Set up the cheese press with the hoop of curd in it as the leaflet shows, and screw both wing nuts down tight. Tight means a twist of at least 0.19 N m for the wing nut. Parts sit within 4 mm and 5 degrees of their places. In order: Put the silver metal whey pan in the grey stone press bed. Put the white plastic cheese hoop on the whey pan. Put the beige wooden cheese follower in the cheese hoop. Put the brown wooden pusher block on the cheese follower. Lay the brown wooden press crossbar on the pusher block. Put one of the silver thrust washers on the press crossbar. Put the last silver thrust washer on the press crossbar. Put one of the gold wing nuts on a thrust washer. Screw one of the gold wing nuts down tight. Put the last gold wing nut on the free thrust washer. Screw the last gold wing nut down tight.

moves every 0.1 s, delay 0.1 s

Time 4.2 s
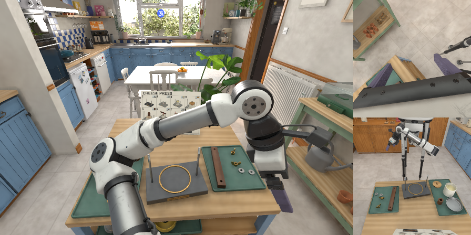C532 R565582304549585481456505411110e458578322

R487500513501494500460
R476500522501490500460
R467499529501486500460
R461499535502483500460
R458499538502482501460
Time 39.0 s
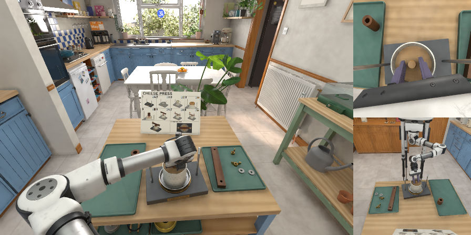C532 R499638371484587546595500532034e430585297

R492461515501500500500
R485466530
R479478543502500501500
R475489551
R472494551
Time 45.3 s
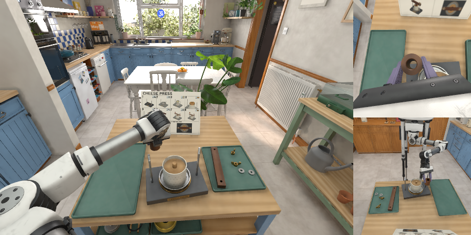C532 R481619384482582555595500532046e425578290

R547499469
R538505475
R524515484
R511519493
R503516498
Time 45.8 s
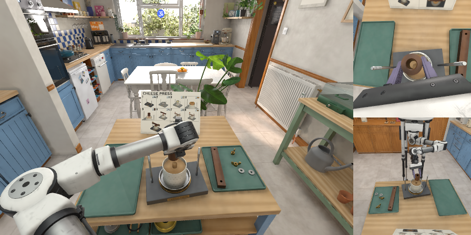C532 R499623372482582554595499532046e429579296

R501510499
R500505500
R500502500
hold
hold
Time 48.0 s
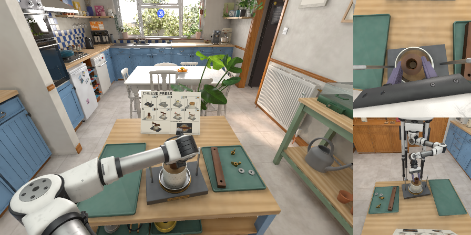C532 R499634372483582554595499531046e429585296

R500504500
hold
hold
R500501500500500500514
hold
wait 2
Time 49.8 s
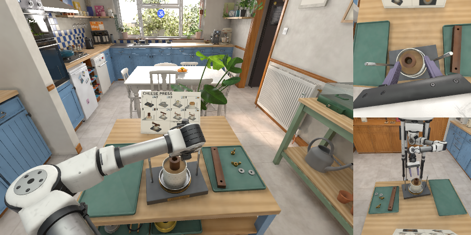C532 R509618366487582556597499524060e432576299

R553493475500506500500
R555500486500507500500
R556506498499507500500
R554512513499507500500
R551517524500507500500
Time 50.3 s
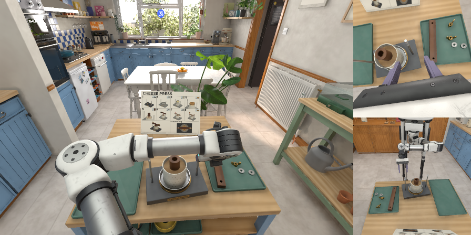C532 R536618361494582556599499512060e450573316

R545525529500507500500
R539532529500507500500
R530542524500507500500
R521550518501507499500
R512553510501507499500
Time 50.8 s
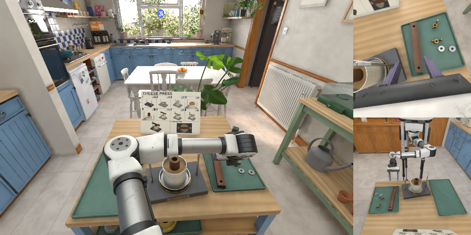C532 R555636374500582557600500500060e465582326

R505550504501506500500
R501538501500504500500
R500524500500503499500
R499512500
R499506500
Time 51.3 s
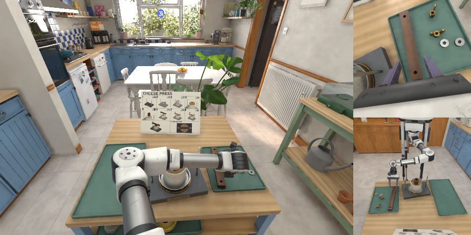C532 R557653375505582557600499493060e465591326

hold
hold
hold
R500500507
R501500517
R502500530
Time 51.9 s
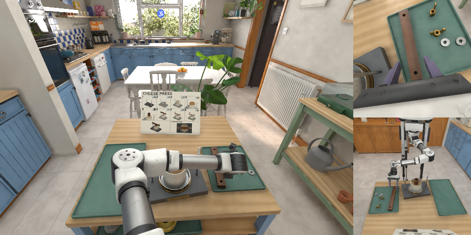C532 R556654377505582557600499493060e466592326

R502502540
R502513542
R502524536
R502530521
R501529508
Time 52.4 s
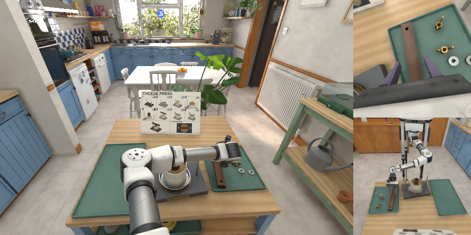C532 R557660395504582557600499493060e472596328

R500523500
R500516499e502505500
R500508499
R500503500
hold
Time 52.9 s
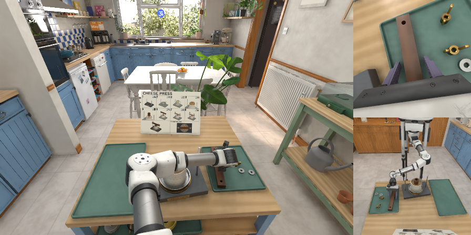C532 R558668396505582557600499493060e473599328

hold
R500500500500500500460
R500500500500500500460
R500500500500500500460
hold
R500500500500500500460
R500500500500500500490
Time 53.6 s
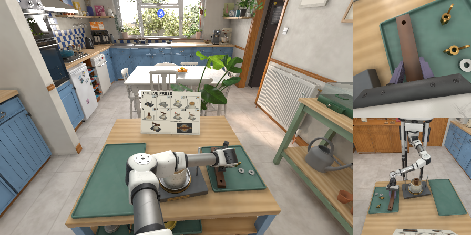C532 R558668396505582557600499493038e473599328

R500499500500500500490
R500491500500500500490
R500481500
R500468500
R499460500
R500464500
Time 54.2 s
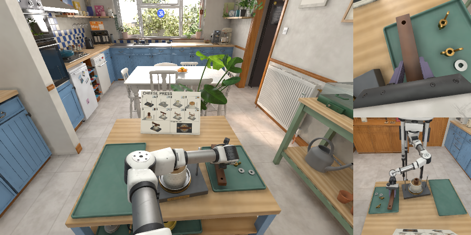C532 R558659396505582557600499493037e472593328

R500475500
R500488500
hold
R500499500
hold
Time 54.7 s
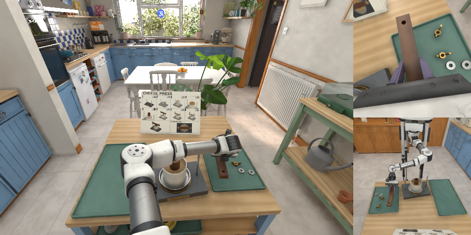C532 R557650396505582557600499493037e471590328

hold
B501498500
B502494500
B504488500
B506483500
R501500500 B508478500
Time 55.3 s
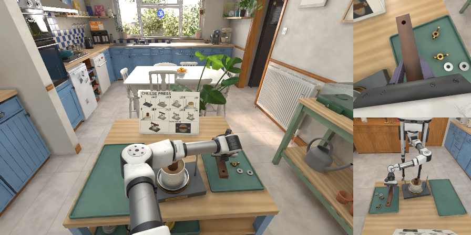C532 R558650396505582557600499493037e471590328

B509475500
B510471500
B511467500
B513463500
B514461500
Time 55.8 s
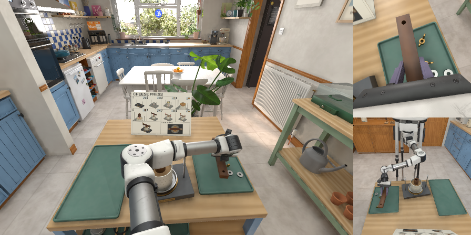C532 R558650396505582557600499493037e471590328

B515458499
B515456499
B516455500
B516455500
B516454500
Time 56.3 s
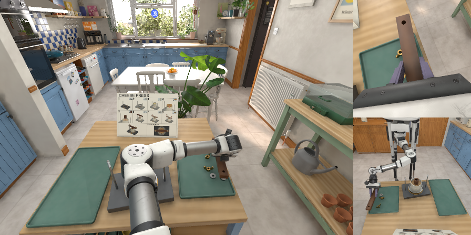C532 R558650396505582557600499493037e471590328

B516454500
B516455500
B515457500
B514458500
B514460500
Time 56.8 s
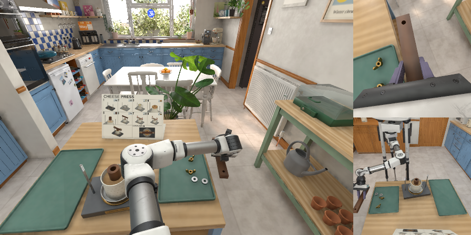C532 R558651396505582557600499493037e471590328

B513463499
B512467499
B510470500
B509474500
B508479500
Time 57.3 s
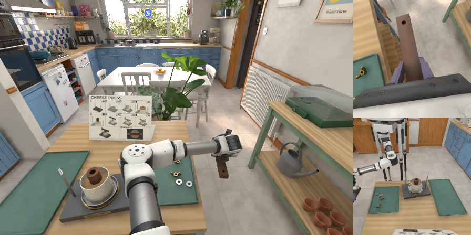C532 R558650396504582557600499493037e471590328

B506483500
B504488500
B502493500
hold
hold
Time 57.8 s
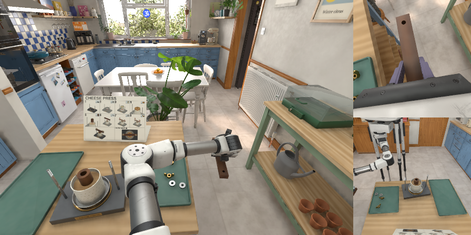C532 R558650396504582557600499493037e471590328

hold
hold
hold
R492496498500497500500
R483490496500494500500
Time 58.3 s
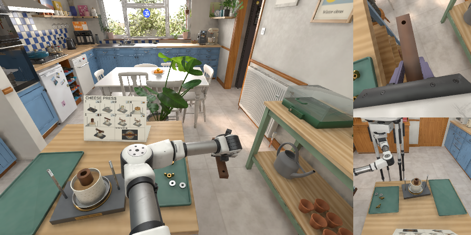C532 R557650396504582557600499494037e471590328

R470483492500490500500
R459477489500486500500
R451474487500483500500
R449472487500482500500
R448472486500481501500
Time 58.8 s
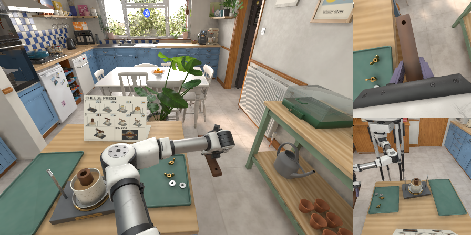C532 R536639390490582556598499519037e458584322

R447472486499481501500
R447472485499481500500
R447472485500481500500
R447473485500481500500
R446474485499482500500
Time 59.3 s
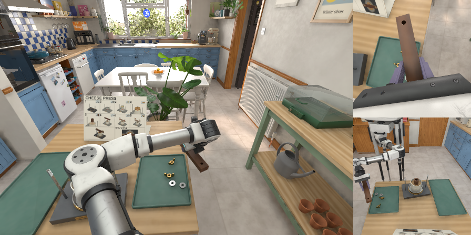C532 R509625383473582550587498550037e444576312

R445476484499481500500
R445477484500481501500e477484474
R445480483500481501500e480471471
R444481483500481500500e481471469
R443484483500481500500e482479469
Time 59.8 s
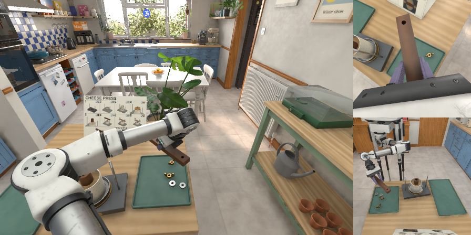C532 R481614375458582538566498575037e432566298

R443486483500481500500e485476468
R443489483499481501500e487477469
R444490482499481500500
R444493482500481500500
R443494482500481500500
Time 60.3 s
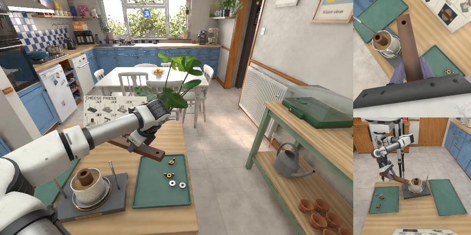C532 R451609366448583522537498593037e425558282

R443496482500482500500
R444496482500482500500
R444497482500482501500
R444497482500482501500
R446499482500482501500
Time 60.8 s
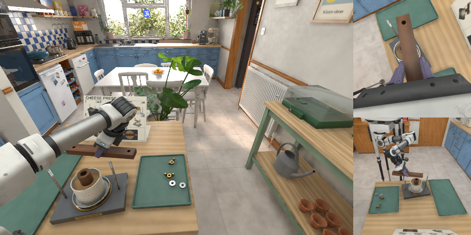C532 R422607357444583504505498600037e420558270

R451501484500482500500
R466509489500485500500
R482516494500490500500
R495517498500495501500
R499513499e501499502
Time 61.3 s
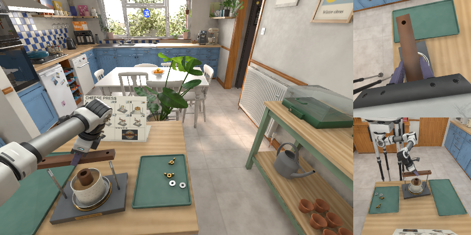C532 R406612352444583492483498598037e419561268

R501507500e502493501
R501502500500500500500e503491501
Re502494501
R500500500
hold
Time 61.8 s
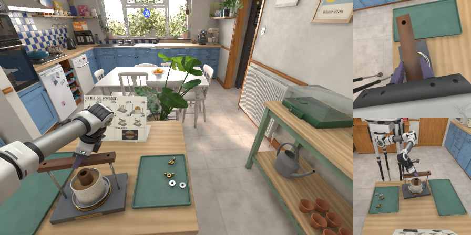C532 R407614352444583491482498598037e419558268

hold
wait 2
R500502499
R500503498
R500505498
R500505500
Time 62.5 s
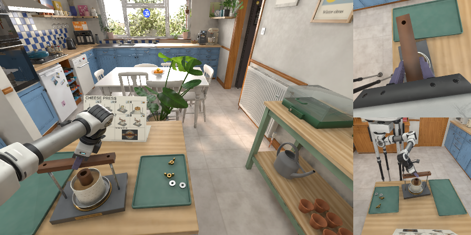C532 R406615351444583492482498598037e419559268

R500505500
R500505500
R501505500
R500505500
R500505500
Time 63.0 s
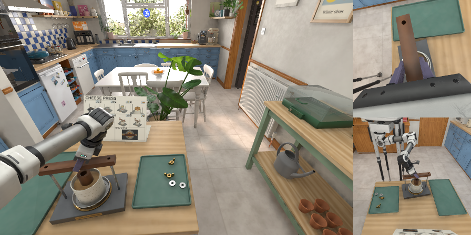C532 R406618351444583492483498598037e419560268

R500505500
R501505500
R501505500
R500505500
R500505500
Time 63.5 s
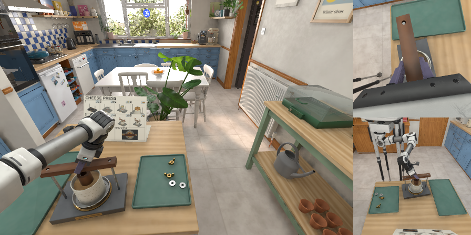C532 R406621351444583491482498598037e418562268

R500505500
R500505500
R500505500
R500505500
R500505500
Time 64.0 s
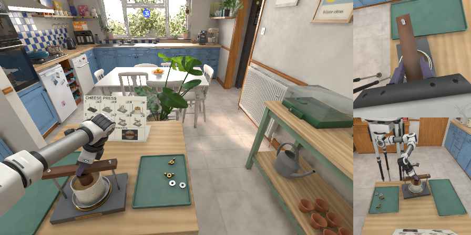C532 R406624351444583492482498598037e418563269

R500505500
R500505499
R500505499
R500505500
R500505500
